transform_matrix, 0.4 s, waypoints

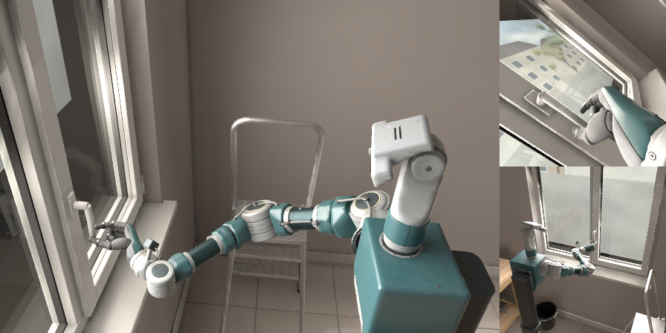R 760 -196 1226, 100 1 8, 0 -100 8, 15, tips 15 26 125, 15 69 126, 6 44 74, -10 40 66, -21 39 60. Camera 320 670 2041, 4 -84 -55, -100 -8 4
matrix: -0.082 -0.001 0.997 0.760 0.084 -0.996 0.006 -0.196 0.993 0.085 0.082 1.226; gripper: 0.015; thumb: 0.015 0.026 0.125; index: 0.015 0.069 0.126; middle: 0.006 0.044 0.074; ring: -0.010 0.040 0.066; little: -0.021 0.039 0.060

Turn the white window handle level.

matrix: -0.081 -0.008 0.997 0.781 0.085 -0.996 -0.001 -0.198 0.993 0.084 0.082 1.227; gripper: 0.004; thumb: 0.015 0.033 0.125; index: 0.015 0.060 0.126
